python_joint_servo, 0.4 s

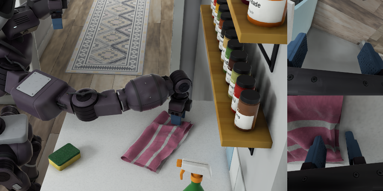R joints 114 73 -54 52 -97 99 -140, 879 -486 20, 2 1 -100, 57 82 2, 38. L joints 157 41 -56 111 -52 106 -64, 456 -52 269, 0 0 -100, 0 100 0, 94. Torso joints 57. Camera 501 -1605 990, 17 79 -59, 98 -20 1
right.servo_j([1.985, 1.273, -0.950, 0.902, -1.695, 1.726, -2.447])
right.gripper.move(0.038)
left.servo_j([2.743, 0.710, -0.972, 1.934, -0.906, 1.846, -1.123])
left.gripper.move(0.094)
torso.move(0.057)

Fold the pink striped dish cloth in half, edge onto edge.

right.servo_j([2.042, 1.287, -0.970, 0.921, -1.723, 1.809, -2.437])
